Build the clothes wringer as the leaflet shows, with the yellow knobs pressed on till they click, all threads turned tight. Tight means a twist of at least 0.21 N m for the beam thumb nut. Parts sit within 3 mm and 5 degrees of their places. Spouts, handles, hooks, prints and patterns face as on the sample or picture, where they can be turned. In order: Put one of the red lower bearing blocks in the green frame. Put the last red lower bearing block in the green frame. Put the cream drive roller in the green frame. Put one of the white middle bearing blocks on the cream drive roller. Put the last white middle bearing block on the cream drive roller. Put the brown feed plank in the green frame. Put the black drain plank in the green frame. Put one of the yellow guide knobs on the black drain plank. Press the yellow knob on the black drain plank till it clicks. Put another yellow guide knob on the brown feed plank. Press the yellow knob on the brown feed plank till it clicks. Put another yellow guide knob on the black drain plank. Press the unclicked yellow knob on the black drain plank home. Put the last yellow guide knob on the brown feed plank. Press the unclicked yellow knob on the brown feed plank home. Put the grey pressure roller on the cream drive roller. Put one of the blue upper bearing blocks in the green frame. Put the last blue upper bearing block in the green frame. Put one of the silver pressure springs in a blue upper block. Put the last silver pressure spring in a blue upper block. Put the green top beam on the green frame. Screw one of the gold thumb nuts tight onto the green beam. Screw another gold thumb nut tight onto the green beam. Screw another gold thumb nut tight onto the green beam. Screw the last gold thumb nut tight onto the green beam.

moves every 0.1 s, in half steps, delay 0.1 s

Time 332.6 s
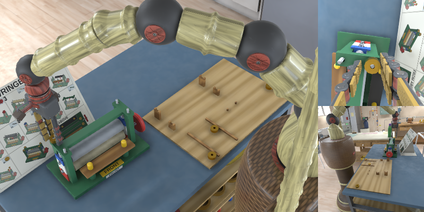C547 R403767476500600500411500545035e494647455

R503496500498380501500
R503496500498380501500
R504494499500382500500
R504496499500382500500
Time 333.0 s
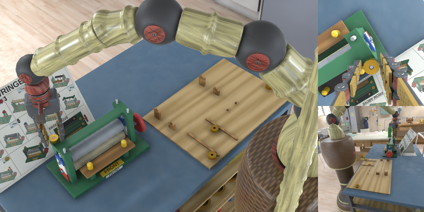C547 R403767476500600500405500470035e494647455

R504496499499380498500
R504496499499380498500
R503496500500380500500
R503496500498380501500
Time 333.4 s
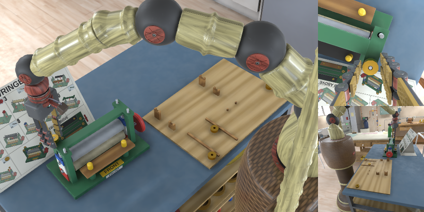C547 R403767476501600500462500407035e494647455

R504496499498380501500
R504494499500382500500
R503494500500382500500
R503496500500380500500
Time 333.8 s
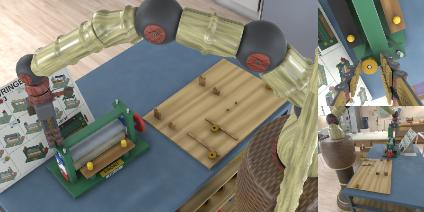C547 R403767476500600500547500412035e494647455

R503498500500380500500
R504496499499380498500
R504494499499380498500
R503494500498380501500
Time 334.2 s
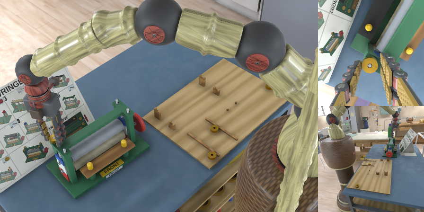C547 R403767476501600500600499492035e494647455

R503496500498382501500
R506496501498382501500
R504496499500380500500
R504496499500388500500
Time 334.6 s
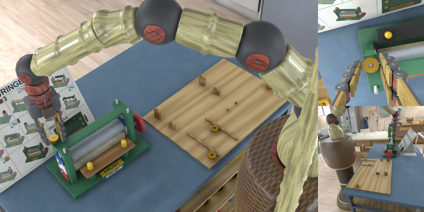C547 R403767476500600500578500563035e494647455

R504496499500430500500
R503496500500474500500
hold
hold
